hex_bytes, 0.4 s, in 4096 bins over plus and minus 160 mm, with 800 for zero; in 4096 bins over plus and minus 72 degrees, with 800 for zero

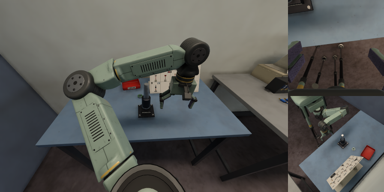R 149 339 310, 0 100 0, 100 0 -9, 120. Base. Camera 1328, 0 66 75, 100 0 0

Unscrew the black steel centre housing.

80080080080080080000192BB71800
